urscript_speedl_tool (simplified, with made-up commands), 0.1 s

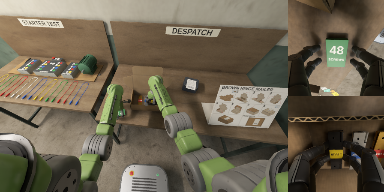R 74 741 502, 0 100 7, -100 0 5, 25, tips 18 -20 146, 18 21 146, -18 21 146, -18 -20 146. L -186 741 407, -7 100 -2, 24 0 -97, 72, tips 18 44 147, 18 -44 147, -18 -44 147, -18 44 146. Base. Camera 1561, 0 80 61, 100 0 0

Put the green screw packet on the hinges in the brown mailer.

right: speedl(in_tool([0.000, 0.000, 0.000, 0.00, 0.00, 0.00]), a=5)
right: rq_move(234)
right: set_thumb([0.000, 0.000, 0.000])
right: set_index([0.000, 0.000, 0.000])
right: set_middle([0.000, 0.000, 0.000])
right: set_ring([0.000, 0.000, 0.000])
left: speedl(in_tool([0.002, -0.001, 0.006, 0.00, 0.00, 0.00]), a=5)
left: rq_move(109)
left: set_thumb([0.000, 0.000, 0.000])
left: set_index([0.000, 0.000, 0.000])
left: set_middle([0.000, 0.000, 0.000])
left: set_ring([0.000, 0.000, 0.000])
set_base([0.000, 0.000, 0.00])
